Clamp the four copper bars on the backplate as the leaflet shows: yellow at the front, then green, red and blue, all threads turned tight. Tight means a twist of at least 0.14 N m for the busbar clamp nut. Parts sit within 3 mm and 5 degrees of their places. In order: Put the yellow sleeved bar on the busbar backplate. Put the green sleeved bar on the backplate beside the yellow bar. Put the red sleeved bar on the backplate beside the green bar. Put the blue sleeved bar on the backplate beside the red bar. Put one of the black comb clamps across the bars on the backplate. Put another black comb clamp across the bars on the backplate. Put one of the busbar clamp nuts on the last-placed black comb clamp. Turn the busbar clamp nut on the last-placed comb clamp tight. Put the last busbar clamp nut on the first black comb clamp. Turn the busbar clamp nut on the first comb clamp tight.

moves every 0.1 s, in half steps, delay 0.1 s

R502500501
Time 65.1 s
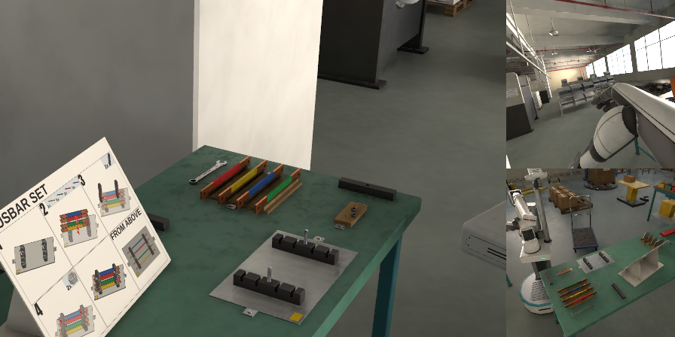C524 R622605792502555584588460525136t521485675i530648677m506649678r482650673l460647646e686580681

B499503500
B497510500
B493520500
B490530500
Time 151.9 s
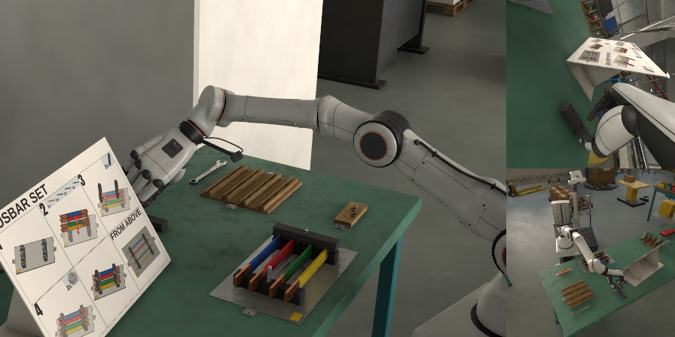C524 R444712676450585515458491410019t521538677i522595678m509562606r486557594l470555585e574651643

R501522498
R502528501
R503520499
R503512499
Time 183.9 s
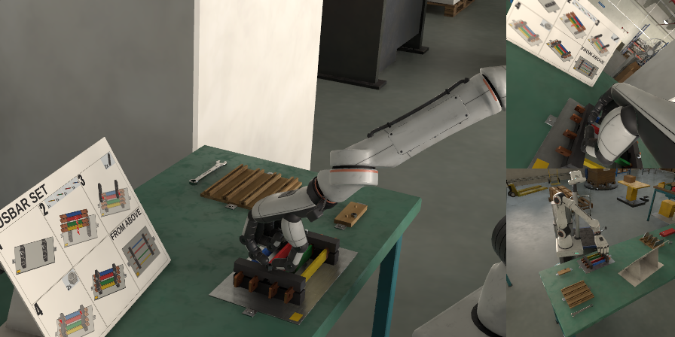C524 R518709607495600503416494553000t524551654i526578657m509562604r486557592l470556583e644599601

R504502500500538500500i501495498m500500495r500500496l501501496
R504502497500556500500t501505498i501495497m500500495r500500496l501501497
R504502497500574500500t501506498i501494497r500501496l501501497
R503502495501586498500t501506497m500500496r500501496l500501497
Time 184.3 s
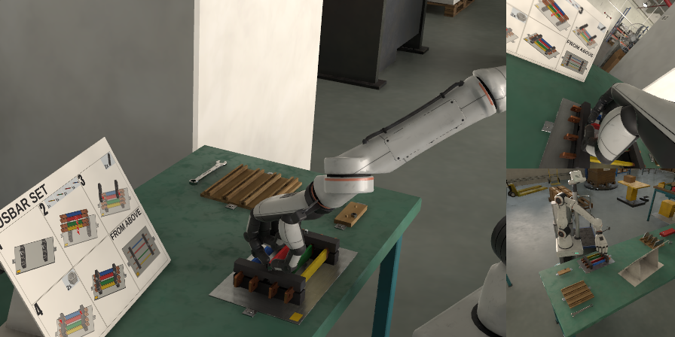C524 R519708607495600504433494574000t524551655i526579657m509561598r486557587l470557579e638599600

R503502495499592497500m500500496r500501496l500501497
R500502496499596497500
R500502496499602497500m500501497r499501497l500501497
R497502496499604497500
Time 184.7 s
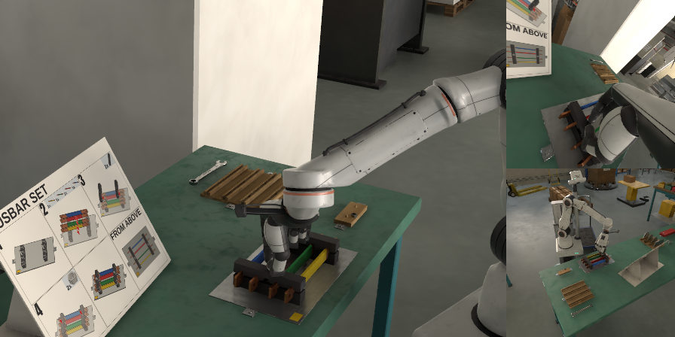C524 R519708606499600507497493600000t524552655i526579657m509561593r486558583l470558575e617604594

R497502496499608497500m500501497r499502498l500501498
R496502498499610497500m500502498r500502498l500501499
R496502500498612499500
R496502500497614501500
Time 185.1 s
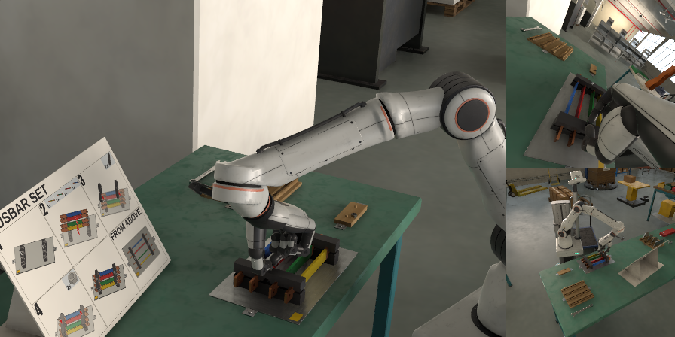C524 R519708604505600505578493562000t524552654i526579657m509563589r486560580l469559573e589618593

R495502502497616501500
R496502503496608500500
R498502504496590500500
R501502503497570501500
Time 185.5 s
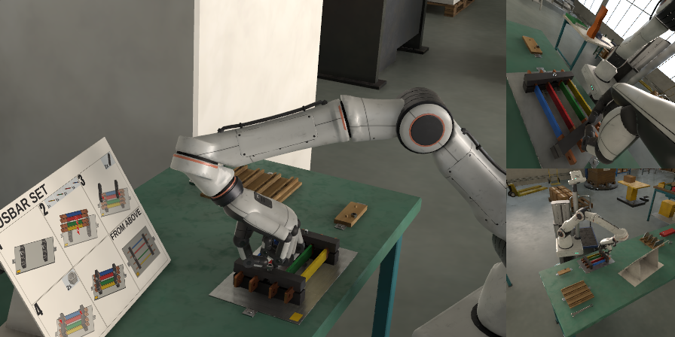C524 R518708604507600501599493492000t524552654i526580657m509564589r486560580l469560572e581624601

R501502503497558501500
R503500504497540501500
R504500502496518503500
hold
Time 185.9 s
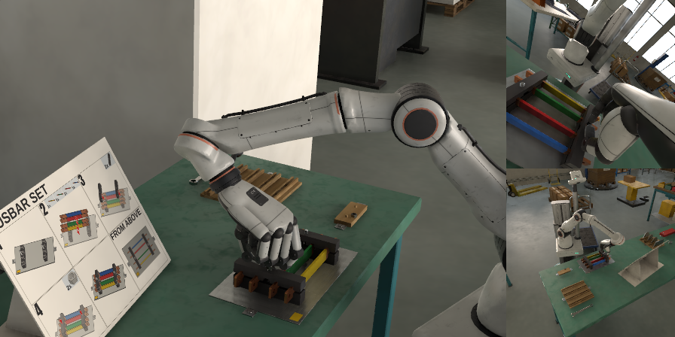C524 R518708604507600498586493449000t524552654i526579657m509564589r486560580l469560572e583624607

hold
R504500502500498500500t500505498i501495497
R504500502500494500500t500502499i500498499
R504500502499486502500t500499500i500501500
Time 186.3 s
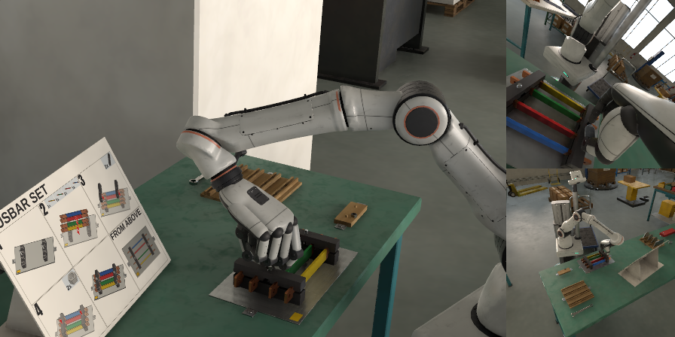C524 R518708604507600497586493449000t524551654i526579657m509564589r486560580l469560572e583624607

R504498502500478500500t500498500
R502496501500460500500i500502500
R500496500500442500500t500497500i499505500m500499504r500499502l500499502
R503496499502420501500t500499500m500498509r500496505l501497507
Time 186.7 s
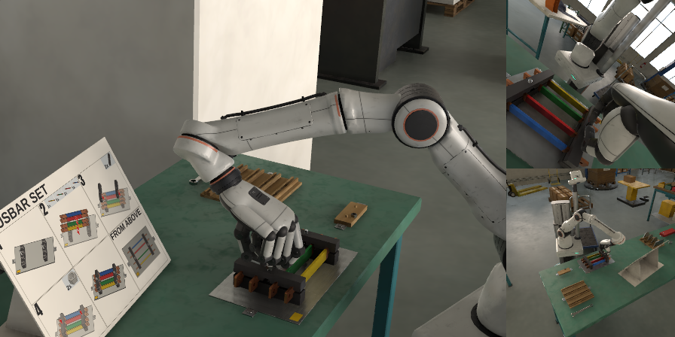C524 R518708604506600498596493472001t524550654i526581657m509564589r486560580l469560572e581625603

R504498497503402499500m500497511r500498508l501498505
R506496496503392499500m500499509r500499506l502497505
R507496499503388499500m499500507r500500504l501498504
R506496501504386500500m499500503r500500503l501498504
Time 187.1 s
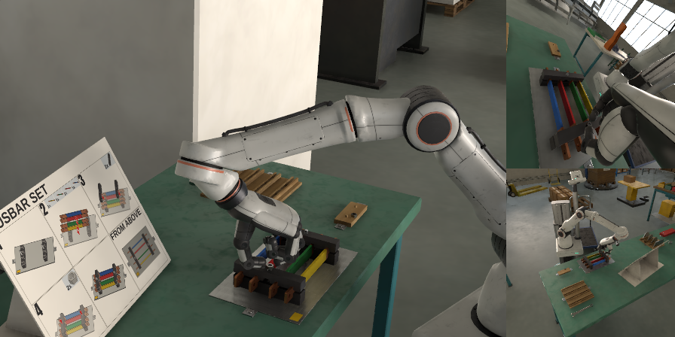C524 R518708604506600501594494535003t524549654i525585657m509561601r486557587l469557578e585621596

R506496501504390500500m500501503r500500503
R506496501502392501500m500501502r500500503l500500502
R505496503502394501500r500500503l500501502
R504496502502398501500r500500503
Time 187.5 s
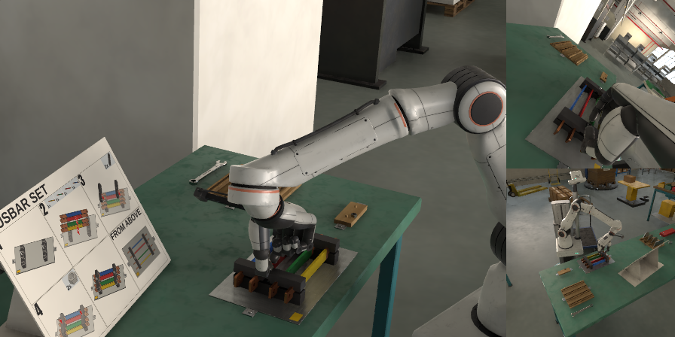C524 R519708605503600506526494596003t524549654i525585657m509562605r486557591l470555583e610606592

R504496502501402503500
R503496504501406503500
R503496504501408503500
R501496503498414504500
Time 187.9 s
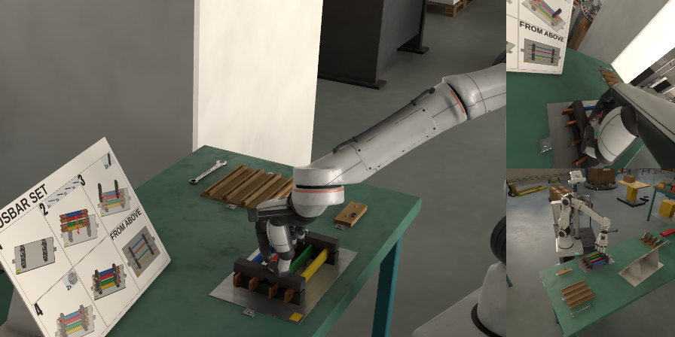C524 R519708606499600506453494588003t524549654i525585657m509562605r486557594l470556584e633600598

R501498503498426504500
R500498504498440504500
R500498504500464504500
R501496503
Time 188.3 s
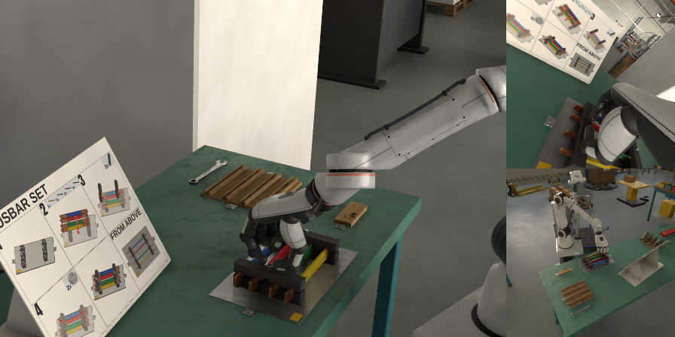C524 R518709607496600504415495553003t524549654i525585657m509562605r486557594l470556584e644599601

hold
hold
R502500501t500502500i500497499
R502502501t501505500i501494499
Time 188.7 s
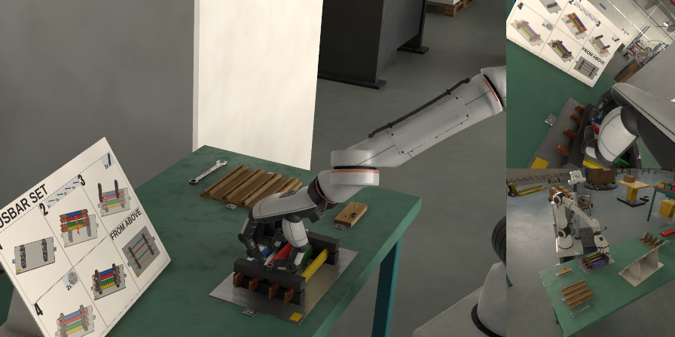C524 R518708607495600504414493551003t524549654i525585657m509562605r486557594l470556584e644599601

R502502501498500499500
Rt500499500i501495500
Ri501495500
R499500502500502500500t500500499i500499500
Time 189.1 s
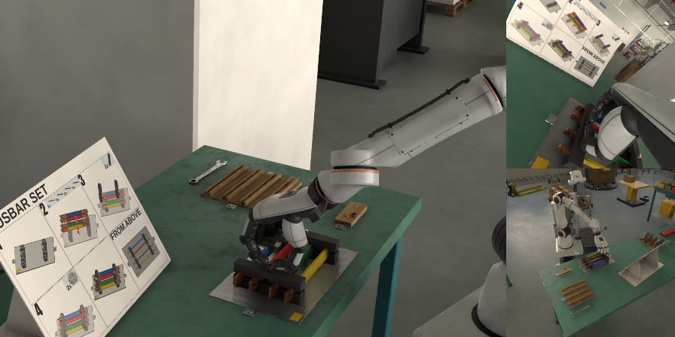C524 R518709607495600503414494551000t524552654i526580657m509562605r486557594l470556584e644599601

R502500501500504500500t501503499i500498498m500500497r500500497l500500498
R503500499500508500500m500499495r500500496l501500496
R503500499500522500500t500504499i500497498r500500496
R503500499500538500500m500500495r500500496l501501496
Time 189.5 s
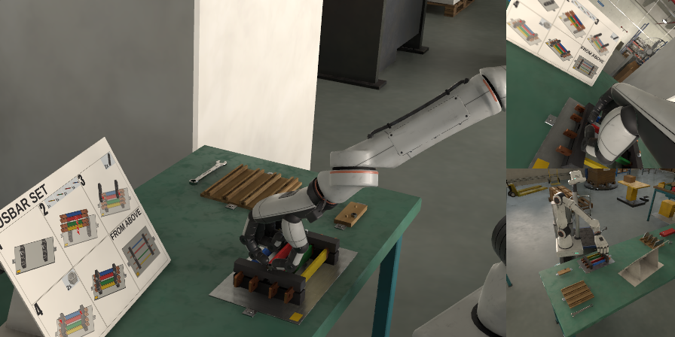C524 R518709607495600503418494556000t524551654i526579656m509561602r486557591l470556581e642599601

R504500497500556500500t501504499m500500496r499501496
R504500497500574500500i501496499m500500496r499501496l500501497
R504500497500586500500t501505498i501495498m500500496r500501496l500501497
R502500496501592498500
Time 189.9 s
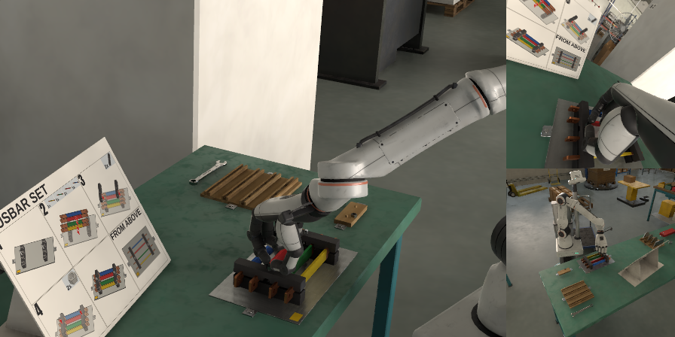C524 R519709606496600505453494588000t524551654i526579657m509561596r486557586l470557577e629601597

R500502496501596498500t501506498i501494497m500500496r500501496l500501497
R498502495499600497500
R497502496499606497500m500501497r499501497l500501497
R496502498499608497500
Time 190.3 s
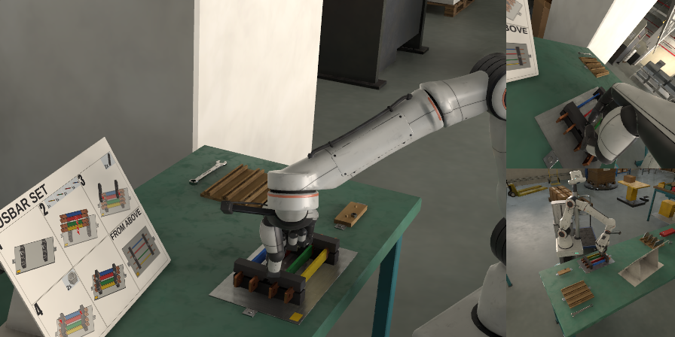C524 R519708605500600507516493598000t524552655i526579657m509561592r486558582l469558574e611606592

R496502500498610499500m500502498r500502498l500501499
R496502500496612498500
R495502502496614498500
R496502503498616499500
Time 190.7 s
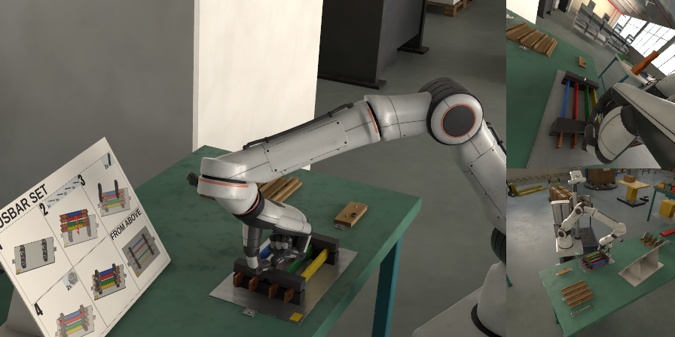C524 R519708604506600504590493544000t524552655i526580657m509564590r486560580l469559573e585621595

R497502505497608501500
R500502504497588501500
R500502504497572501500
R503502504497558501500
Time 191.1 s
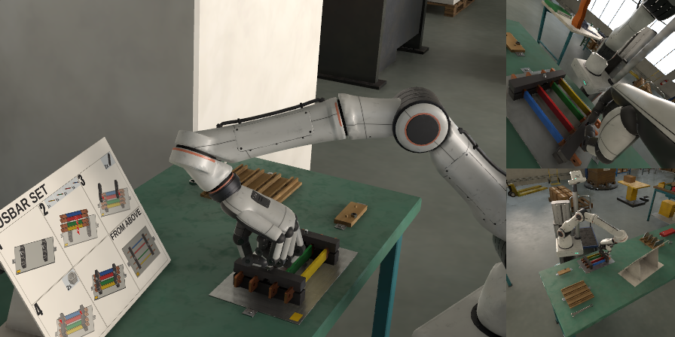C524 R518708603507600500597493477000t524552655i526580657m509564590r486560580l469559573e581625603

R503502504496540503500
R503500504496518503500
hold
hold
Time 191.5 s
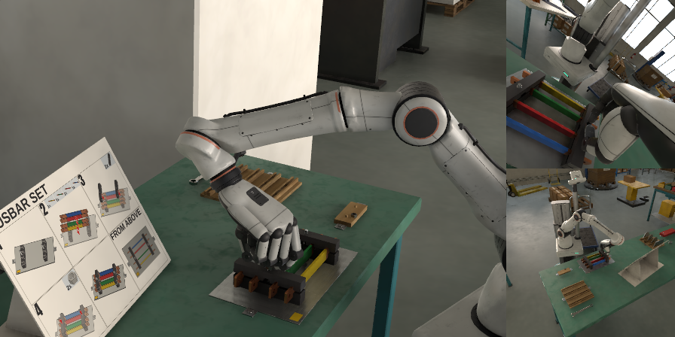C524 R518708603507600497586493449000t524552655i526579657m509564590r486560580l469559573e582624607

R505500503499498502500t500503499i500496499
R504500505500494500500t500501500i500499500
R503500504500486500500t500499500i500501500
R504498502500476500500t501498500i500502500
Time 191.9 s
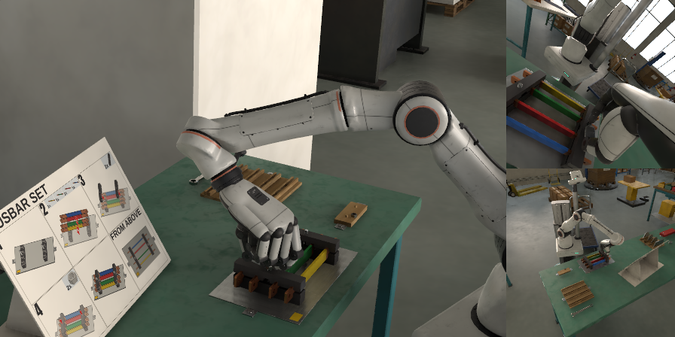C524 R518708604507600497587493451000t523551655i526579657m509564590r486560580l469559573e583624607

R504496502500460500500t501497500i500503500
R503496499500442500500t500497500i499504500m500499503r500499502l500499502
R501496498502418501500t500499500m500499508r500499505l501497504
R504498497502398501500m500498510r500499505l502496506
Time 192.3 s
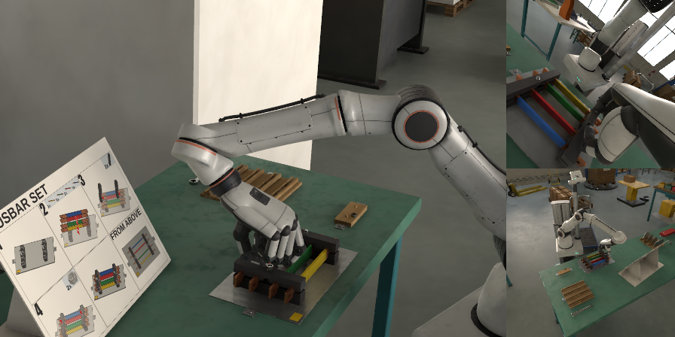C524 R518708604507600498597493479003t524549655i526582657m509563590r486560580l469559573e581624603

R505496498503390499500m500497507r500498509l501498507
R507496499504386497500m500498505
R506496501504386500500m500500503r500499507l500501504
R506496501504388502500m500500503r500500503l501500503
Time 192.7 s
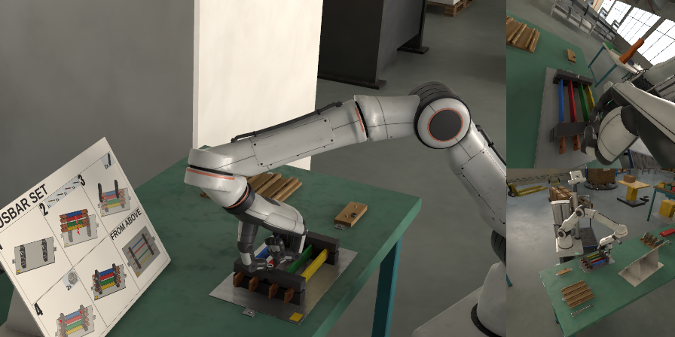C524 R519708605506600503583494556002t524549655i525584657m509560600r486557590l469556581e589618593

R506496501502392501500m500501503r500500502
R505496503502394501500l500499502
R504496505502398501500l500500501
R503496504501402503500m499501502
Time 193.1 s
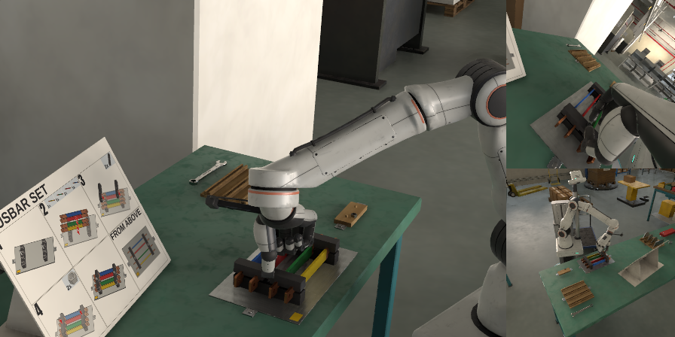C524 R519708606502600506504494600003t524549655i525585657m509561604r486557593l470555584e617604594

R504496502501406503500
R503496504501412503500
R503498504500416504500
R501498503498428504500
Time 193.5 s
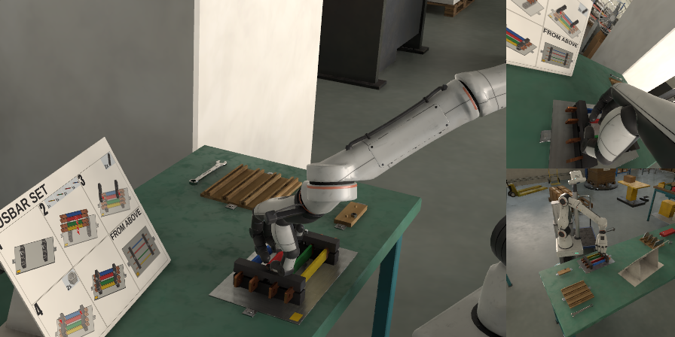C524 R519708606498600506444494583003t524549655i525585657m509561605r486557593l470556584e633600599

R501498503498442504500
R498496504500466504500
R501496503
hold
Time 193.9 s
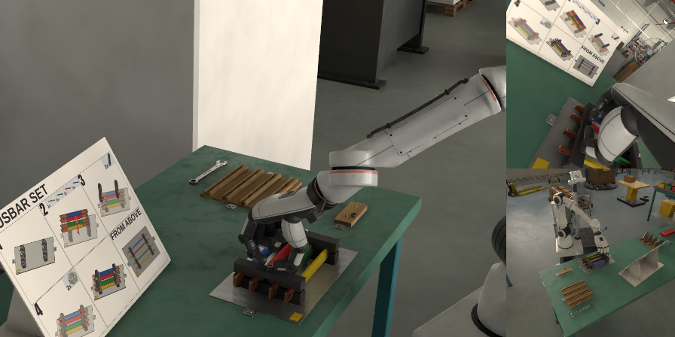C524 R518709607495600504414494551003t524549655i525585657m509561605r486557593l470556584e644599601

Ri500500499
Rt500503500i501496500
R502500501t500505500i501494500
R502502501i501495500
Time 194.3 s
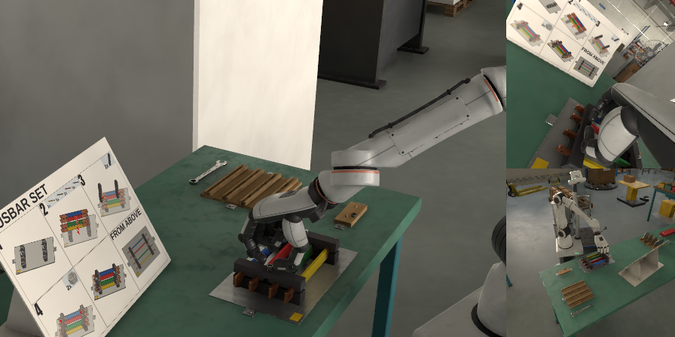C524 R518709607495600504415493552001t524550655i526583657m509561605r486557593l470556584e644599601

R502502501t500499500i501494500
Ri501494500
Rt500500499i500499499
R502502501498502499500t501503499i500498498m500501498r499500499l500500499
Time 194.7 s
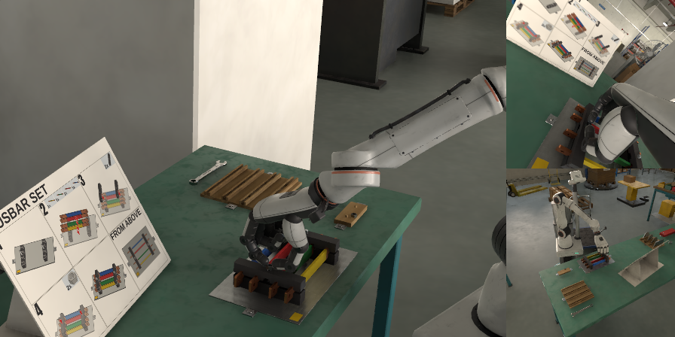C524 R518709607494600504415493552000t524550655i527578658m508561605r486557593l470556584e644599601

R504502500498504499500t501505498i500498497m500500496r499500496l500501497
R502500501500508500500i500497498m500500495r500500496l501500496
R502500501500522500500i500496498m500500495r500500496l501501496
R504500500500536500500t501505498m500500495r500501496l501501497
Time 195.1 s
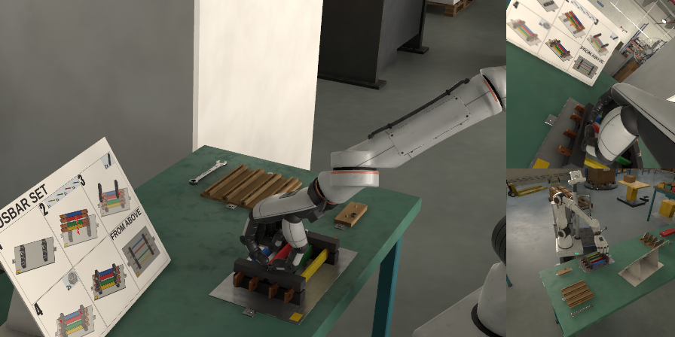C524 R518709607495600503416494555000t524551654i526579657m509562602r486557590l470556582e644599601

R505502498501556498500i501495498m500500496r500501496l501501497
R504502497501576498500t501506498i501494497m500500496r500501496l500501497
R503502495501586498500m500500496r500501496l500501497
R501502494501590498500m500500496r500501496l500501497
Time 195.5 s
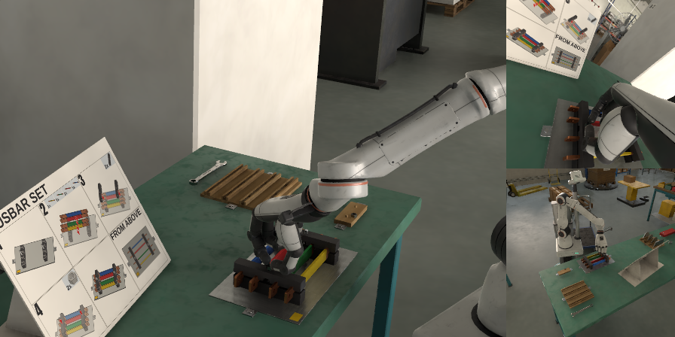C524 R519709607496600505446494584000t524552654i526579657m509562596r486558586l470557577e634600599

R500502496501596498500m500500496r500501497l500501497
R499502497499602497500m500501497r499501497l500501497
R497502496498606499500
R496502498498608499500m500502498r499502498
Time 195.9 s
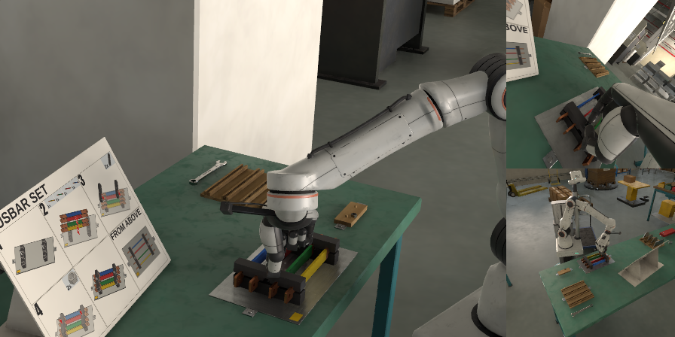C524 R519708605501600507516493598000t524552655i526579657m509562591r486559581l469559574e611606592

R496502500498610499500
R495502502498612499500
R495502502498616499500
R495502504496614498500
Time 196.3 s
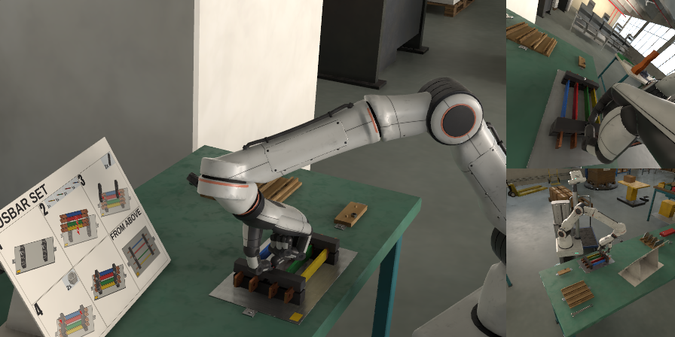C524 R519708604505600505584493553000t524552655i526579657m509564589r485560580l469559573e589618593

R497502505496606500500
R499502506497590501500
R500502504497572501500
R502502505497558501500
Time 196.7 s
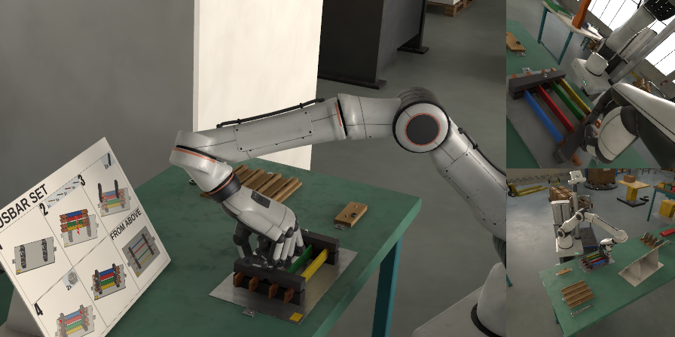C524 R518708603507600499595493471000t524552654i526579657m509564589r485560580l469559572e581625604

R503502504497540501500
R504502505496520503500
hold
R504500505499500502500
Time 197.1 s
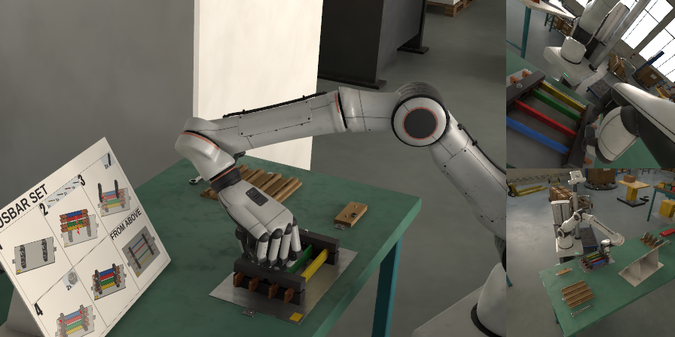C524 R518708603507600497585492449000t524552654i526579657m509564589r485560580l469559572e582624607

hold
hold
R504502502500496500500t501503499i501496499
R505500503500492500500t500501500i500499500
R504500505500486500500t500499500i500501500
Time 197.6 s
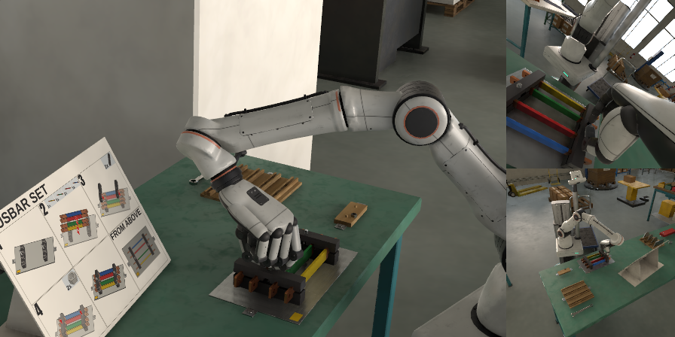C524 R518708603507600497586493450000t524552655i526579657m509564589r485560580l469559572e583624607

R503498504500478500500t500498500i499502500
R502496501500460500500t500497500i499503500
R503494499500442500500t500497500i500503500
R504496497502420501500t501499500i500504500m500498507r500497504l500500503
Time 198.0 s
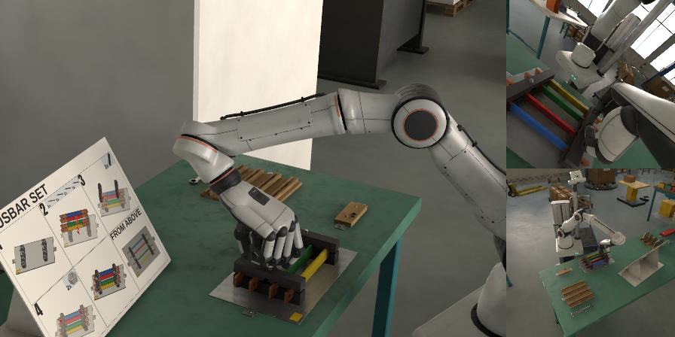C524 R518708604507600497594493467002t523550655i526581657m509564589r485560580l469559572e582625605

R504498497502398501500m500499508r500497509l501497507
R505498498503388499500m500500508l501498505
R506498501504386500500m500499509r500500504l501498507
R506496501504388500500m500499507r500500503l501499506
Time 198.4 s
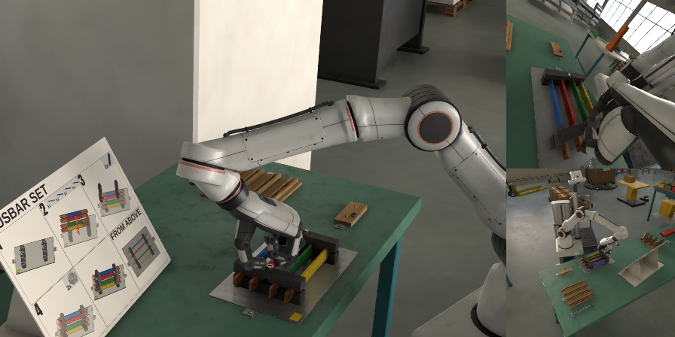C524 R518708604506600501592494538004t524549655i526585657m509563597r486557587l469557578e586621595

R506494501504390500500m500499505r500500503l501498504
R504496500502392501500m500500503r500500503l501500502
R504496502502394501500r500500503l501500501
R505496503502398501500r500500503
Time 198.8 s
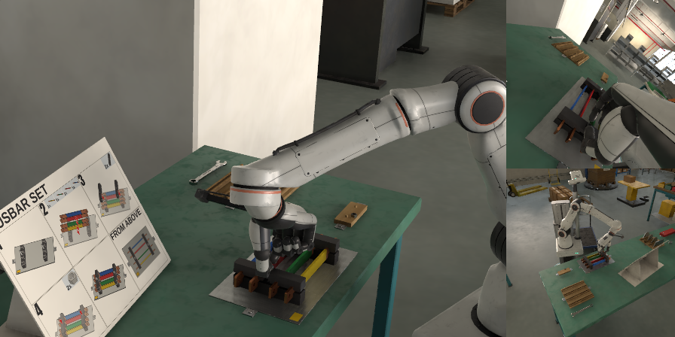C524 R519708605503600506533494594004t524549655i526585657m509562604r486557591l470555584e605609591

R504496502501402503500
R503496504501406503500
R503496504501410503500
R501496503498414504500
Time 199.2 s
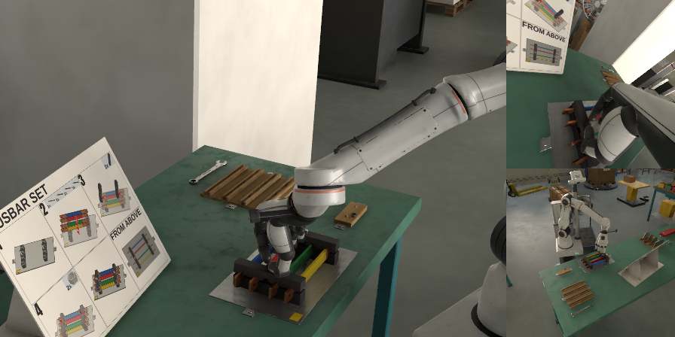C524 R519709606499600506452494587003t524549655i526585657m509562605r486557594l470556584e633600599

R501498503498426504500
R500498504498444504500
R499498502498468504500
R501496503498490504500
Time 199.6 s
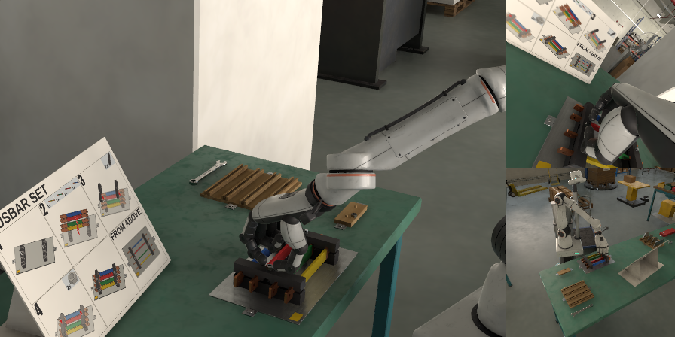C524 R518709607496600504415495553003t524549655i526585657m509562605r486557594l470556584e643599601

hold
hold
R502500501t500503500i500496499
R502502501t500505500i500494499
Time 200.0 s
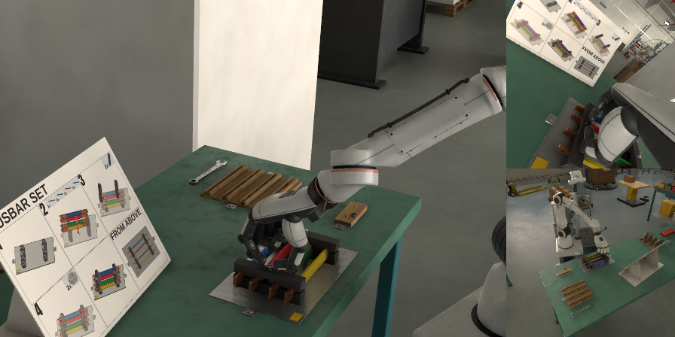C524 R518709607495600503414494551003t524549655i526585657m509562605r486557594l470556584e644599601

hold
Rt500499500i500495500
Ri500495500
Rt500500499i500499499
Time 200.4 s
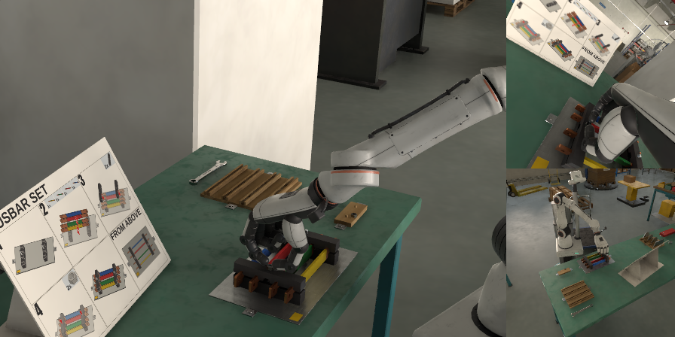C524 R518709607495600503415494552000t524551655i526580657m509561605r486557594l470556584e644599601

R502502501500504500500t501504498i501498498m500500498r500500498l500500499
R503500499500510500500m500500496r500500496l500500496
R503500499500522500500i501497499m500499495r500500496
R503500499500536500500m500500495r500500496l501501496
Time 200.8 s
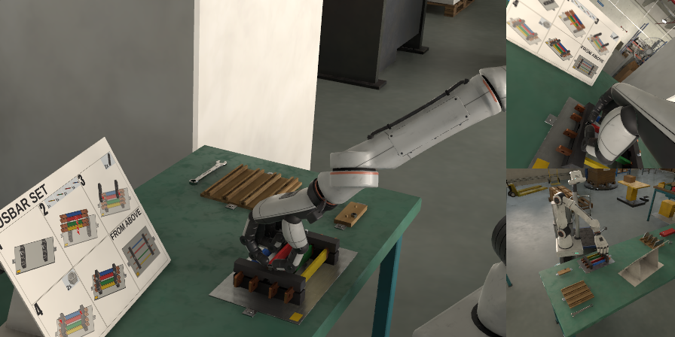C524 R518709607495600504418494557000t524551654i526579656m509562602r486557591l470556582e642599601

R504500497500556500500t500504499m500500495r500500496l501501496
R504500497500574500500t500505499i500495498m500500496r500501496
R502502496501586498500t501506498m500500496r500501496l500501497
R502502496501592498500i501494497m500500496r500501496l500501497
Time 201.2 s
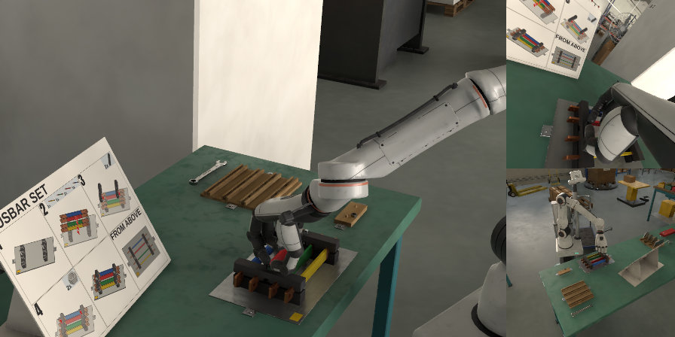C524 R519709606496600505446494584000t524552655i526579657m509561597r486557586l470557578e634600599

R500502496501596498500t501506497m500500496r500501496l500501497
R499502497499602497500m500501496r500501497l500501497
R497502496499606497500r500502498
R496502498499608497500
